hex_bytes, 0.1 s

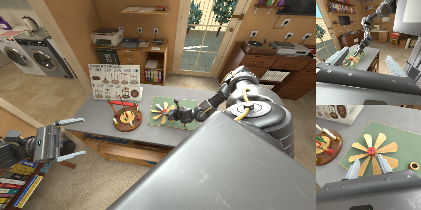R 73 662 489, -40 68 61, 84 1 54, 52. L -281 386 179, 95 7 31, 28 29 -92, 110. Base. Head -39 50. Camera 755, 0 76 64, 100 0 0

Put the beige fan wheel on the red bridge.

8018228427EB7FE808878800800800800800800000800800800800800
